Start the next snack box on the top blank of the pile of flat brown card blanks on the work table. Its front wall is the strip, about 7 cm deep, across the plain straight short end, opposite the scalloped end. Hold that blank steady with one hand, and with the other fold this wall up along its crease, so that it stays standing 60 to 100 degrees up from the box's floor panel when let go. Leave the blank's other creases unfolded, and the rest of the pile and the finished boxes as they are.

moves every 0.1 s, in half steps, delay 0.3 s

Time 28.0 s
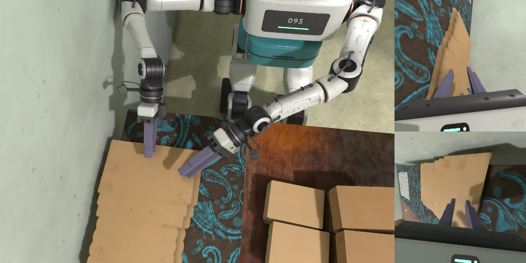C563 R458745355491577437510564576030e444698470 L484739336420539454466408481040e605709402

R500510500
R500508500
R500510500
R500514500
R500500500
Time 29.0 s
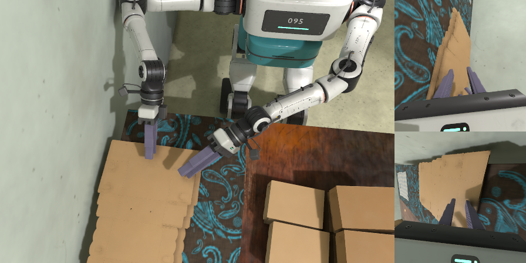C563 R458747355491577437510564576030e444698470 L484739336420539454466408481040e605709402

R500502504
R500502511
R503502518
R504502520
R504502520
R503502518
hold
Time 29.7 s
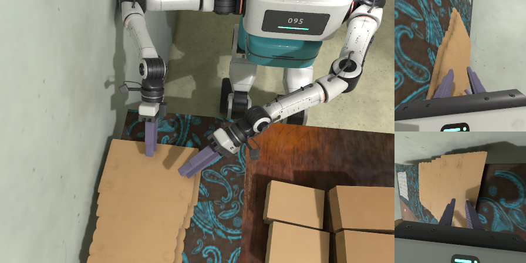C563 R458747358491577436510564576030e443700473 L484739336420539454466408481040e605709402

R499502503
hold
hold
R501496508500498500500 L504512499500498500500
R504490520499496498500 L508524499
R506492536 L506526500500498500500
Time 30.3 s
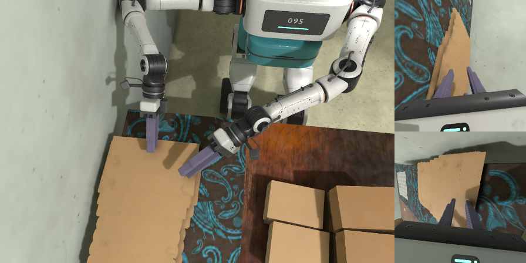C563 R459747360491577436510564576030e442701475 L484739336420539454466408481040e605709402

R507500549 L502518499
R500500500 L500500500
hold
hold
hold
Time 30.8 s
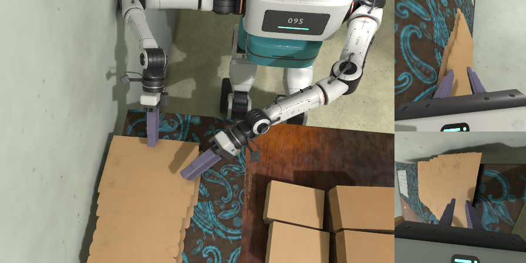C563 R460746364493577436509564576030e442703479 L486743336421539452467408480040e606711401

hold
R500500500500502500500
R512498497504510500500 L500504504
R526496496511520500500 L499508509500498500500
R537496500512528497500 L500510506
R537500511512530497500 L501508502
R532506521510528498500 L500508500
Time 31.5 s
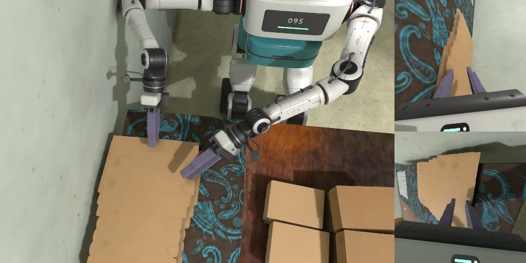C563 R461746364489578438514563577030e443700474 L486743336421539452466408480040e606710401

R526510526507522497500 L500508500
R516518519506514498500
R506526510
R501520504
hold
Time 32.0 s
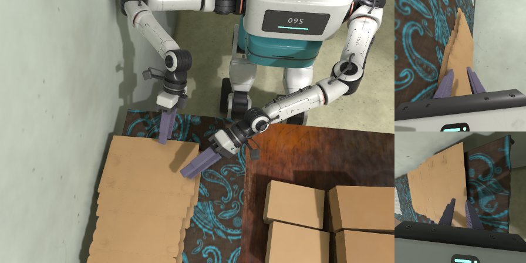C563 R470747369478583449533555576030e445695466 L486744337421538452467408480040e607711401

hold
hold
hold
R497500499
hold
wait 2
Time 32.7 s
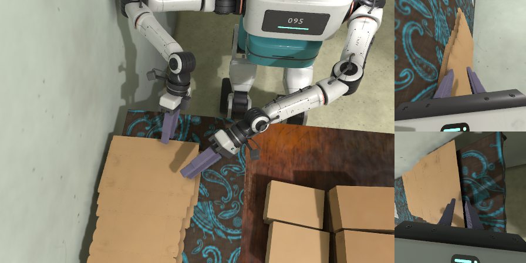C563 R470750370477584451534554577030e445696466 L486744337421538452467408480040e607711401

R499506492 L500508500
R498508486 L500510500
R498506484
R497500482 L500510500
R498494484 L500512500
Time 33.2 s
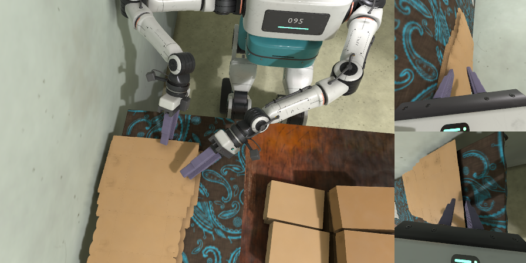C563 R470750368477584451534554577030e445695465 L486744337421538452467408480039e607711401

R499486487
R500476489497496499500
R500470489496492500500
R498462486494484502500e500488511
R499458477493478503500e500488511
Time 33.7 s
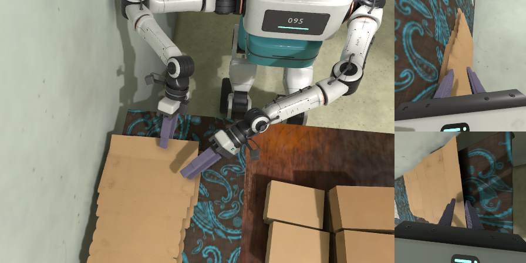C563 R469748365478584450534554577030e446694463 L486744337421538452468408480039e607712401

R499458466491476504500e499498507
R497464460490474502500e499502503
R495472457490474502500
R496480454490478502500
R498490458494486500500
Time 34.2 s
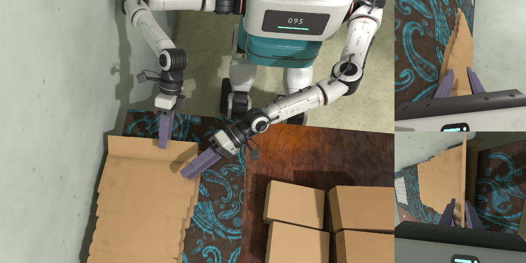C563 R469737358487580441517561578030e446693465 L486744337421538451468407480039e607712401

R496496463
R497500476
R498502490
R501500508
R503498523
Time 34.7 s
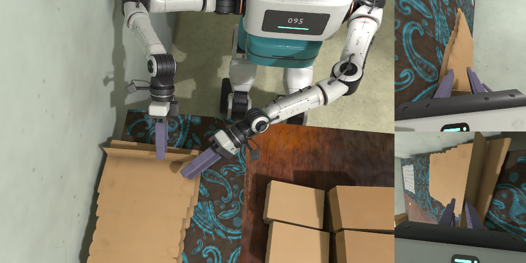C563 R469734348494577436508564576030e447692461 L486744337421538452468407480039e607712401

R503490535502502499500
R503486540504500500500
R502492525
R501498508
hold
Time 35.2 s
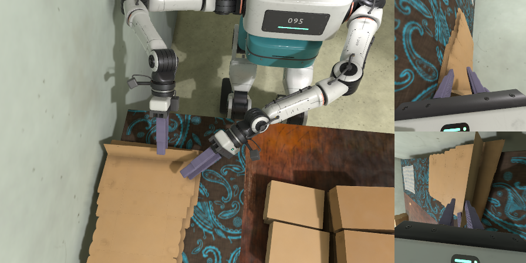C563 R469732354493577437508563577030e446693465 L486744337421538452468407480039e607712401

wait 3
R499502498
hold
hold
R501484502502500499500 L510490503
R501464504504500499530 L521466504501500497521e528472489
R501444508504500500500 L533436508e543454485
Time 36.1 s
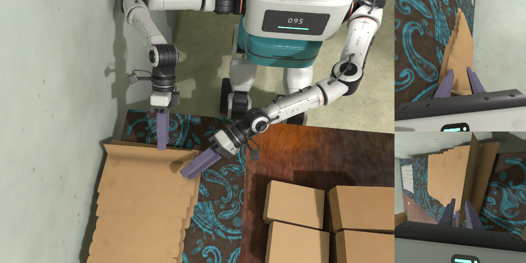C563 R469731355493578438508563577030e446693466 L486744337421538452468407480039e607712401

R500432511504500500500 L541418511e552442485
R502434510504500500500 L546420514
R502442510506500500500 L546432514
R502456510506500500500 L541450511
R501470508506500498500 L536462509
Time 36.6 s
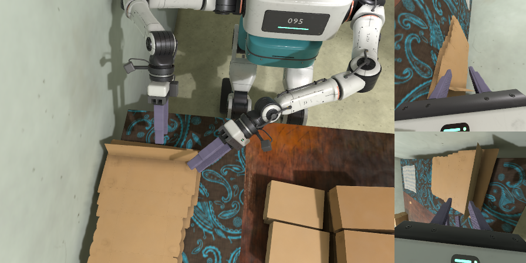C563 R470716358494580441508559580060e448688464 L496726340422539452467408480060e618700397

R500484506504500499500 L529478508
R500494504 L519490505
R501498502
Re503490501 L502500499
hold
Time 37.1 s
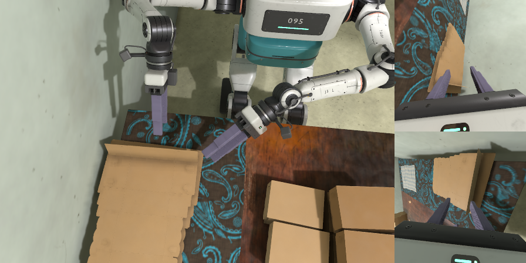C563 R470710360494583444509556582060e450684462 L504719342422539452467408480060e628695396

hold
hold
hold
hold
hold
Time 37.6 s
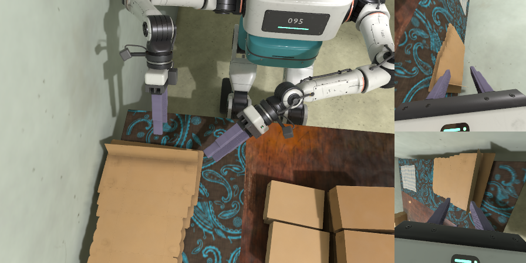C563 R470710360494583444509556582060e450684462 L504719342422539452467408480060e629695396

hold
hold
hold
hold
hold
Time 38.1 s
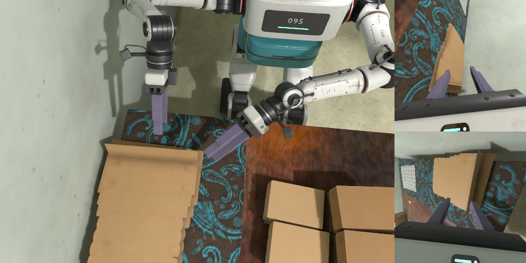C563 R470710360494583444509556582060e450684462 L504719342422539452467408480060e629695396

done
